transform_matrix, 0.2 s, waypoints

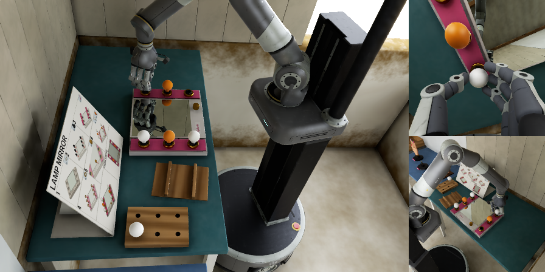R 500 -354 934, 0 0 -100, 64 77 0, 39, tips 0 -28 175, 30 24 177, 0 35 179, -30 24 177. Base. Camera 745 838 1923, -29 -62 -73, -94 31 11
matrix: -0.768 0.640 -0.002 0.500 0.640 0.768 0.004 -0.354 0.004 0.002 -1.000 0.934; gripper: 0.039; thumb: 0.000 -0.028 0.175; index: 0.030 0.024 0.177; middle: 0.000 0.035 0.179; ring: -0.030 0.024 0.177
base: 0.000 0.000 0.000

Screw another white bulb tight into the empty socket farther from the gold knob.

matrix: -0.393 0.920 0.001 0.500 0.920 0.393 0.005 -0.353 0.004 0.002 -1.000 0.933; gripper: 0.024; thumb: 0.000 -0.027 0.175; index: 0.030 0.025 0.178; middle: 0.000 0.027 0.178; ring: -0.030 0.026 0.178
